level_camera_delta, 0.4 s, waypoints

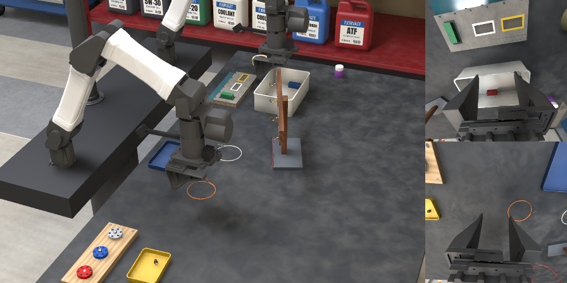R -120 1049 1384, 1 100 -2, 43 1 90, 56. L 120 1051 1930, 3 100 -4, 45 2 89, 75. Camera 1133, -2 56 83, 100 4 0

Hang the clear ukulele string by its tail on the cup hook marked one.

R520480560500487499481
